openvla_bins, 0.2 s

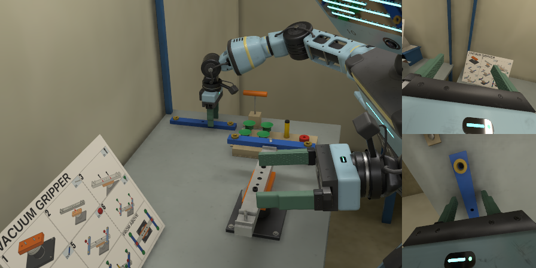R 44 -54 1740, 4 87 48, -29 47 -83, 56. L 93 62 682, -98 5 17, 14 -40 91, 110. Base. Camera 825, -5 -87 -48

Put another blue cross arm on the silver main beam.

129 136 132 128 129 128 129 128 128 128 128 128 128 255 128 128 128
